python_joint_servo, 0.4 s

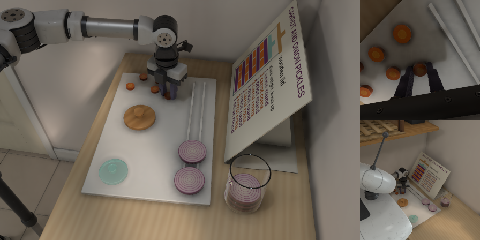R joints -92 92 95 84 88 85 -59, 615 451 28, 1 1 -100, 92 -39 0, 26. Torso joints 604. Base. Camera 765 -260 717, -11 66 -75, 99 15 -1
arm.servo_j([-1.603, 1.613, 1.651, 1.460, 1.530, 1.487, -1.029])
arm.gripper.move(0.026)
torso.move(0.604)
base.move(0.000, 0.000, 0.000)

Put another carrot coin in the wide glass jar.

arm.servo_j([-1.574, 1.690, 1.558, 1.485, 1.453, 1.588, -1.079])
arm.gripper.move(0.018)
